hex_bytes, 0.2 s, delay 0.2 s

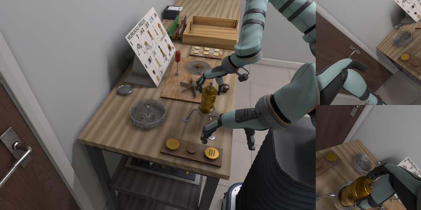R 189 526 644, 1 100 -1, -95 1 30, 54, tips 12 5 105, 18 71 105, 3 71 105. L 151 390 299, 0 100 0, 96 0 -28, 81, tips 13 10 103, 18 -89 104, 3 -90 105. Base. Camera 709, -1 68 73, 100 2 0

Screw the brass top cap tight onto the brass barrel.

7F78097F67F47FCD43841800800800800800800800800800800800800800800800000800800800800800800800800800800800800
